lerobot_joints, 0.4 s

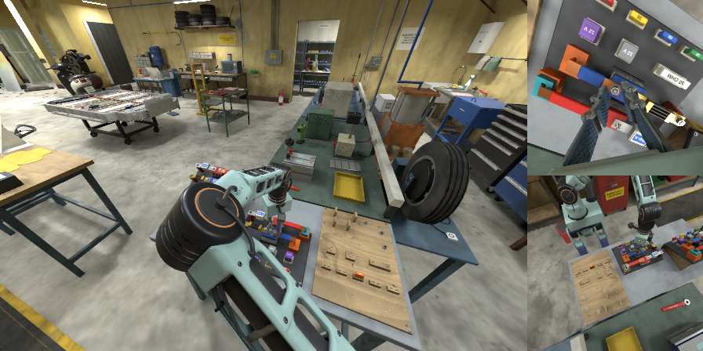R joints -81 58 -68 101 60 65 129, 439 293 84, 0 0 -100, -69 72 0, 22. Torso joints 400. Base. Camera 1 168 691, 75 30 -59, 37 -93 0
{"j1.pos": -80.6, "j2.pos": 58.0, "j3.pos": -67.7, "j4.pos": 100.7, "j5.pos": 59.6, "j6.pos": 65.4, "j7.pos": 129.1, "grip.pos": 16, "t1.pos": 399.6, "forward.pos": 0.0, "left.pos": 0.0, "turn_left.pos": 0.0}

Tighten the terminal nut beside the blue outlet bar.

{"j1.pos": -77.9, "j2.pos": 52.7, "j3.pos": -61.9, "j4.pos": 100.6, "j5.pos": 53.2, "j6.pos": 61.3, "j7.pos": 90.0, "grip.pos": 16, "t1.pos": 399.1, "forward.pos": 0.0, "left.pos": 0.1, "turn_left.pos": 0.0}
